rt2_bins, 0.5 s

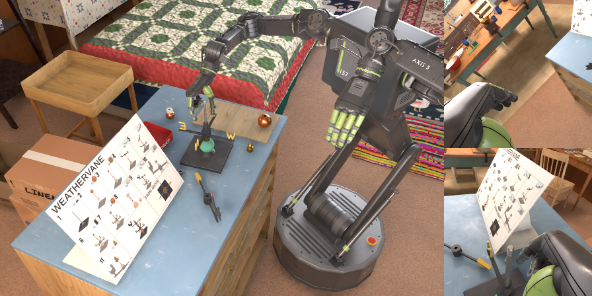R 506 -286 188, 8 48 -87, 99 -15 1, 34, tips 15 13 125, 15 80 126, 6 44 74, -10 40 66, -21 39 60. L 383 178 390, 0 0 -100, -95 -31 0, 96, tips 15 12 123, 21 -106 124, 4 -106 125, -13 -107 122, -28 -104 102. Base. Camera 1077 639 1059, -42 -59 -69, -81 58 -1

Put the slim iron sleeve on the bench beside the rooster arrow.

0 129 134 104 128 128 128 199 128 134 128 128 119 128 128 128 128 128 128 128 128 128 128 128 128 128 128 128 128 0 128 128 128 128 128 128 128 128 128 128 128 128 128 128 128 128 128 128
